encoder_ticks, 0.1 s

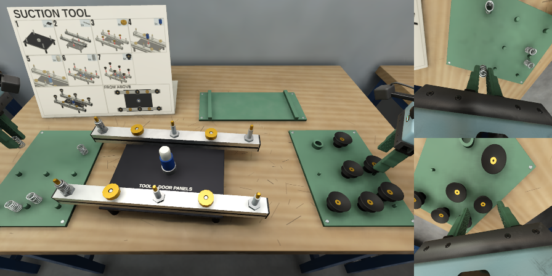R joints 116 74 -85 110 -90 92 -17, 453 -407 916, 0 0 -100, 80 -60 0, 60. L joints 116 72 -81 100 90 -97 -58, 484 444 941, 0 0 -100, -100 -7 0, 15. Torso joints 384. Base. Head 0 50. Camera 200 0 1282, 65 0 -76, 0 -100 0
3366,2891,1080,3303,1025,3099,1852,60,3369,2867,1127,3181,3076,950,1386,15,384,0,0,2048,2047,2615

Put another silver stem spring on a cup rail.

3367,2892,1081,3303,1026,3100,1852,60,3440,2829,1124,3190,3114,889,1438,0,383,0,0,2048,2047,2615
